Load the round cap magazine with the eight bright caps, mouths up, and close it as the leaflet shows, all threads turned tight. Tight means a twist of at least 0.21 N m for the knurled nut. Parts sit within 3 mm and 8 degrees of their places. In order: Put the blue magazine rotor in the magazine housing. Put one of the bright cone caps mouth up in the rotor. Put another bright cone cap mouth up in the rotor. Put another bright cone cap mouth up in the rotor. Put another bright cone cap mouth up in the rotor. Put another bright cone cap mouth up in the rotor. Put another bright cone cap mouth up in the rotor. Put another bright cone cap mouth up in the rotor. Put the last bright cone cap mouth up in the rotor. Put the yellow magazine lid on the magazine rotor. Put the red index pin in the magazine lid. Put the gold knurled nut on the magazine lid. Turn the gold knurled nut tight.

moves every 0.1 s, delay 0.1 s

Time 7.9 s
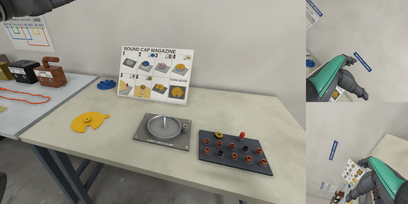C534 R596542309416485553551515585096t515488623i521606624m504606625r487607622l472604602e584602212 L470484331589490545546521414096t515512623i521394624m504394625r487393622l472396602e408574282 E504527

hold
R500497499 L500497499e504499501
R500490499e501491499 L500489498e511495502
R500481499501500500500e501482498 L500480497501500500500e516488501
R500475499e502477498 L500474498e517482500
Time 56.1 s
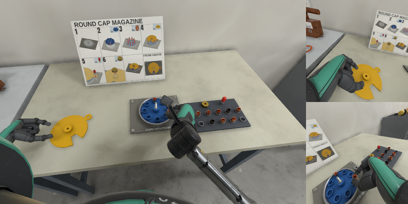C551 R510610331457571556579500561004t515533624i516559626m506544563r490542556l478541551e570600231 L400614315560571537552500415027t515482625i515424626m506457574r490460566l479461560e401562196 E513549

R461503500500501500500e469501511
R474509500
R485513500
R494510499
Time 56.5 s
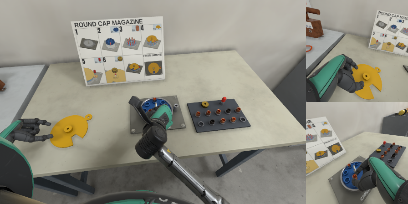C551 R494612331458571557580500560004t515533624i516559626m506544563r490542556l478541551e557602236 L400615315560571537552500415027t515482625i515424626m506457574r490460566l479461560e401562196 E513549

hold
R500500500
hold
hold
R501502500
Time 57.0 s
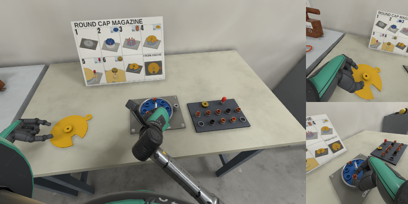C551 R492615331458571557580500560004t515533624i516559626m506544563r490542556l478541551e556602236 L400615315560571537552500415027t515482625i515424626m506457574r490460566l479461560e401562196 E513549

R502505500
R501507500
R501506500
R500506500
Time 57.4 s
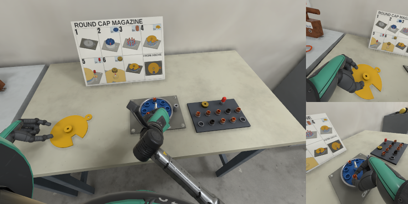C551 R492616331458571557580500560004t515533624i516559626m506544563r490542556l478541551e556602235 L400615315560571537552500415027t515482625i515424626m506457574r490460566l479461560e401562196 E513549

R500506500
R500505500
R500504500
R500504500
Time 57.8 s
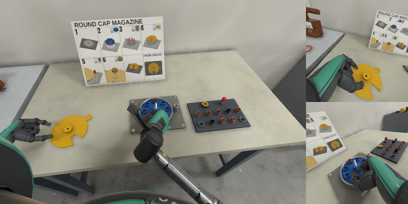C551 R492619332458571557580500560003t516533624i516559626m506544563r490542556l478541551e556602235 L400615315560571537552500415027t515482625i515424626m506457574r490460566l479461560e401562196 E513549

R500501500
hold
hold
Rt501508498i501492497m500501500r500501500l500501500
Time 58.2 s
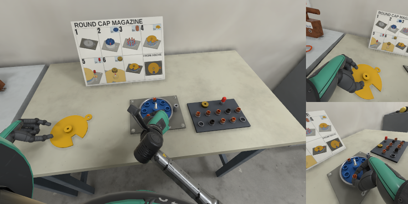C551 R492620331458571557580500560003t516533624i516559626m506544563r490542556l478541551e556602234 L400615315560571537552500415027t515482625i515424626m506457574r490460566l479461560e401562196 E513549

Rt500503499i500497499m500501500l500501500
Rt500499500i500501500m500499500r500499500l500499500
Rt500499500i500501500m500499500r500499500l500499500
Rt500498500i500502500
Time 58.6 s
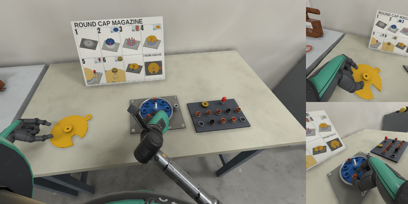C551 R492620331458571557580500560005t516532624i516560626m506545563r490542556l478542551e556602234 L400615315560571537552500415027t515482625i515424626m506457574r490460566l479461560e401562196 E513549

Rt500498500i500502500
Rt500494500i499507500m500500502r500500501l501500501
Rt500496500r500499502l501498503
Rm500499507r500499506l501499505
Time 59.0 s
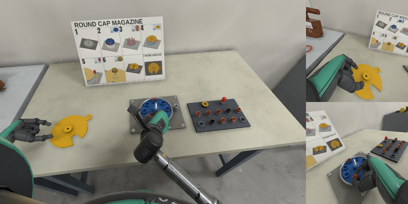C551 R492620331458571557580500560010t515529624i516563626m506544564r490541557l478541551e556602234 L400615315560571537552500415027t515482625i515424626m506457574r490460566l479461560e401562196 E513549

Rm500500505r500499504
R501499500m500500503r500500503l500500502
R502491500m500500502r500500502l500500502
R506483499m500500502r500500502e504499504
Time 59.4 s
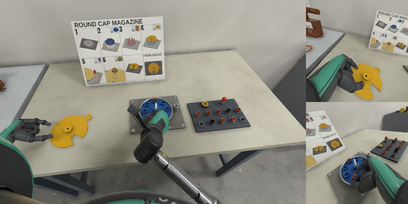C551 R493620331458571557580500560015t515526624i515568626m506543569r490540562l478540556e556602234 L400615315560571537552500415027t515482625i515424626m506457574r490460566l479461560e401562196 E513549

R516480499499499499500m500500502r500500502
R529482498499496499500m500500502r500500502l501500502
R541488497499494499500m500500502r500500502
R548493496498494499500m500500502r500500502e546492487
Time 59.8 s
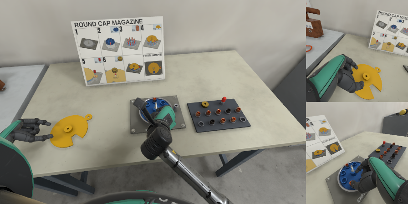C551 R500612331457572555579500562014t515526624i515568626m506543571r490540564l478539558e562601234 L400615315560571537552500415027t515482625i515424626m506457574r490460566l479461560e401562196 E513549

R552496496498494499500m500500502e550487486
R552496496499493499500m500501502e551483484
R552497496499493499500e550479482
R553497496498493498500e549474482
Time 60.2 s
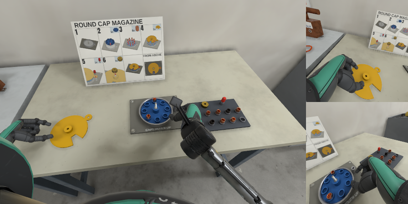C551 R520610329453573549572500569014t515526624i515568626m506543574r490540566l479539559e582596228 L400615315560571537552500415027t515482625i515424626m506457574r490460566l479461560e401562196 E513549

R553497495498493498500e547468481
R553497495499493498500e546463481
R552497496499493498500e543458482
R552497496498493498500
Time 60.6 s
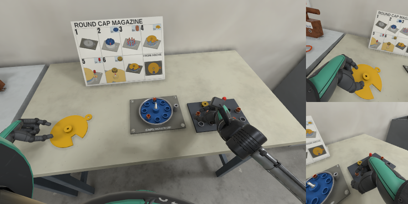C551 R543609327451576542565500576015t515526624i515568626m506544574r490540566l479539559e603583220 L400614315560571537552500415027t515482625i515424626m506457574r490460566l479461560e401562196 E513549

R553496496498493499500
R552496496499493499500
R552497496499493498500
R550498496499493498500
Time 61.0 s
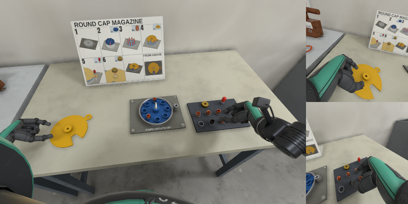C551 R565608324448578535557500582015t515526624i515568626m506544574r490540566l479539559e618562212 L400614315560571537552500415027t515482625i515424626m506457574r490460566l479461560e401562196 E513549

R546501498499494498500
R538506500499495498500
R520513503
R503518505
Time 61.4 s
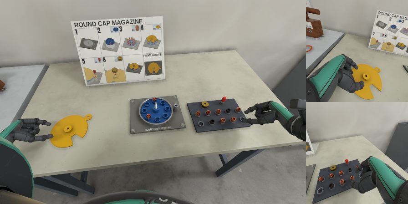C551 R584609323448580530549500587015t515526624i515568626m506544574r490540566l479539559e623546210 L400614315560571537552500415027t515482625i515424626m506457574r490460566l479461560e401562196 E513549

R496513504
hold
R499500500500500500500
hold
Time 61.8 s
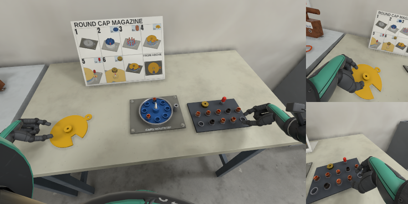C551 R585614325447580529548500588015t515526624i515568626m506544574r490540566l479539559e622550211 L400614315560571537552500415027t515482625i515424626m506457574r490460566l479461560e401562196 E513549

hold
R497505504
R494511508
R491515509
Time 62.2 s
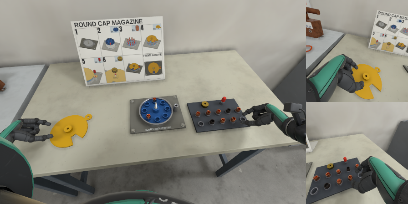C551 R584616326447580529548500588015t515526624i515568626m506544574r490540566l479539559e622552212 L400614315560571537552500415027t515482625i515424626m506457574r490460566l479461560e401562196 E513549

R490516508
R491514506
R493511504
R496506502
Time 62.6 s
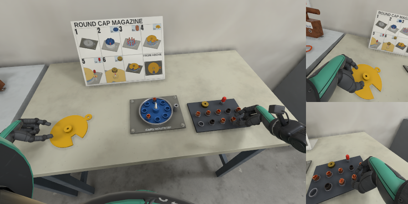C551 R580622329447580529548500588015t515526624i515568626m506544574r490540566l479539559e619561214 L400614315560571537552500415027t515482625i515424626m506457574r490460566l479461560e401562196 E513549

hold
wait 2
Rt500504500i501493499
hold
Ri500494500
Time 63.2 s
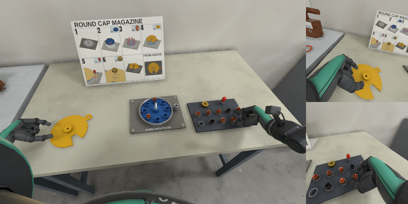C551 R579623329447580529548500588013t515527624i515567626m506544574r490540566l479539559e618563215 L400614315560571537552500415027t515482625i515424626m506457574r490460566l479461560e401562196 E513549

Rt500503500i500496500
Rt500503500i500496500
Rt500503500i501495500
Rt500499500i500499500
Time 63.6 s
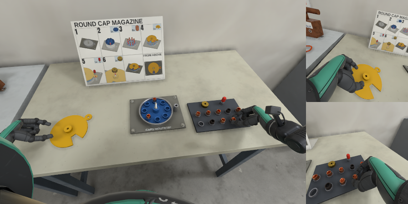C551 R579623329447580529548500588006t515531624i516560626m506544574r490540566l479539559e618563215 L400614315560571537552500415027t515482625i515424626m506457574r490460566l479461560e401562196 E513549

Rt500504499i501495498m500500499r500500499
Rt500508498i501491497m500500497r500500497l500500497
Rt501511497i502489496
R499495500m500500497r500500497
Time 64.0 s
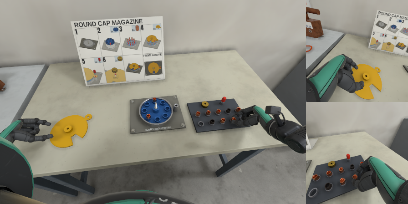C551 R580623329447580529548500588005t515532624i516559625m506544573r490540565l479539559e618563215 L400614315560571537552500415027t515482625i515424626m506457574r490460566l479461560e401562196 E513549

R498485501t501511497m500500497r500500497l501501498
R492479505500499500500i501489497m500500497l501501498
R482479510500498500500m500500497r500500497l501501498
R470484516500497500500m500500497l500500498e494513518
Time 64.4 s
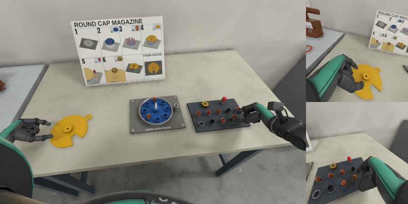C551 R578618330447580529548500588004t515532624i516558625m507544569r490540561l479540555e618561215 L400614315560571537552500415027t515482625i515424626m506457574r490460566l479461560e401562196 E513549

R460489521500496500500i502489496m500500497r500501497l500500498
R454493522500496500500
R452495521499496500500t502511497m500500497r500501498l500501498
R451494519500496500500
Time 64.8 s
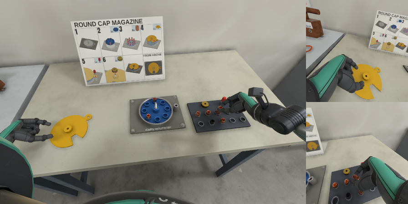C551 R562613338446580526543500590004t515532624i516558625m507544566r490541558l479540553e613570225 L400614315560571537552500415027t515482625i515424626m506457574r490460566l479461560e401562196 E513549

R450494517500496500500
R450495515500496500500m500501498r500501499l500501499
R449494514500496500500
R449495511500496500500e474512528
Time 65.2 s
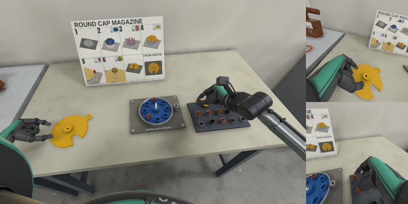C551 R541610345444580522537500593004t516532624i516558625m507544563r490541557l478542551e603580238 L400614315560571537552500415027t515482625i515424626m506457574r490460566l479461560e401562196 E513549

R448495509500496500500r499501499e473509527
R448495507501496500500e471509525
R448494505501496500500e470508523
R448494503500496500500e469506522
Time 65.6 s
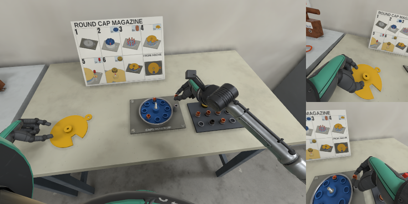C551 R519608349443580519531500595004t516532624i516558625m507545562r490542556l478542551e591585250 L400614315560571537552500415027t515482625i515424626m506457574r490460566l479461560e401562196 E513549

R448494502500496500500e469504520
R454499500500496500500
R462508498500497501500
R475515499500498501500
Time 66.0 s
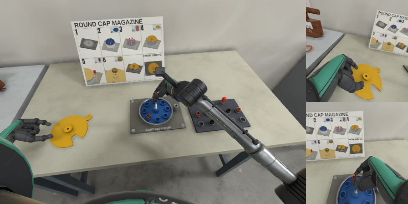C551 R497607350442580515525500597004t516532624i516558625m507545562r490542556l478542551e578587258 L400615315560571537552500415027t515482625i515424626m506457574r490460566l479461560e401562196 E513549

R488519499
R497516499
R500509499
hold
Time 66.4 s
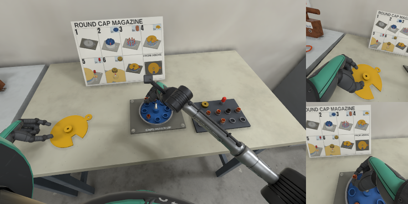C551 R490614350441580514524501597004t516532624i516558625m507545562r490542556l478542551e572589258 L400615315560571537552500415027t515482625i515424626m506457574r490460566l479461560e401562196 E513549

hold
hold
R501503501
R502507502
R502508501
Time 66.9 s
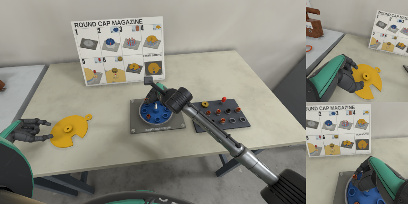C551 R490615350441580514524500597004t516532624i516558625m507545562r490542556l478542551e572589258 L400615315560571537552500415027t515482625i515424626m506457574r490460566l479461560e401562196 E513549

R501507500
R501506500
R500506500
R500505500
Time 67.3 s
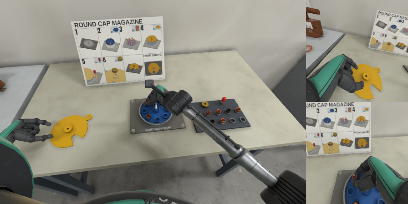C551 R491618350441580514524500597004t516532624i516558625m507545562r490542556l478542551e572590257 L400615315560571537552500415027t515482625i515424626m506457574r490460566l479461560e401562196 E513549

R500505500
R500502500
hold
hold
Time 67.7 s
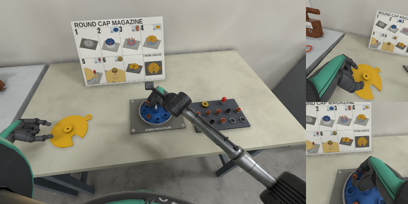C551 R491620350441580514524500597004t516532624i516558625m507545562r490542556l478542551e572590257 L400615315560571537552500415027t515482625i515424626m506457574r490460566l479461560e401562196 E513549

Rt500506498i500495498
Rt501500500i500499500
Rt500499500i500501500
Rt500498500i500501500
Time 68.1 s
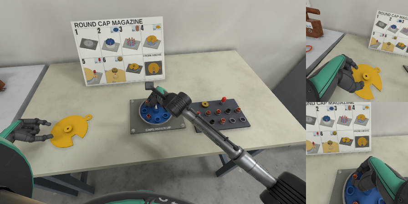C551 R491620350441580514524500597005t517532624i516559625m507545562r490542556l478542551e572590257 L400615315560571537552500415027t515482625i515424626m506457574r490460566l479461560e401562196 E513549

Rt499498500i500502500
Rt500497500i500503500
R500500500t499495500i499507500m500499504r500500503l501498502
Rt499497500r500499503l500499503
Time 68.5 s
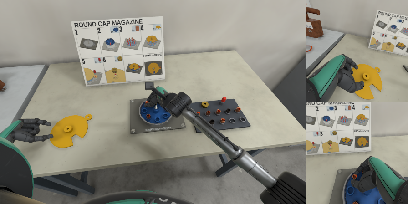C551 R491620350441580514524500597009t516529624i516561626m507545562r490542556l478542551e572590257 L400615315560571537552500415027t515482625i515424626m506457574r490460566l479461560e401562196 E513549

Rt499499500m500499508r500498507l501498506
Rm500500505r500500504l500499504
R500494500r500500503
R501485500m499500502r500500502l500500502
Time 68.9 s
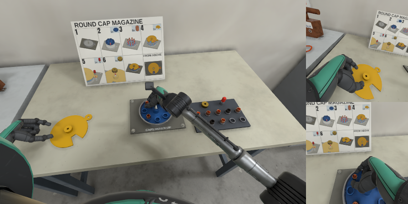C551 R491620350441580514524500597014t515526624i515567626m507544570r490541562l478540556e572590257 L400615315560571537552500415027t515482625i515424626m506457574r490460566l479461560e401562196 E513549

R506476498m499500502r500500502e509494505
R513471495500501500500m500500502r500500502e515493502
R525473492500502500500m500500502r500500502l501500501e522495494
R539481488500502501500m500500502e531496484
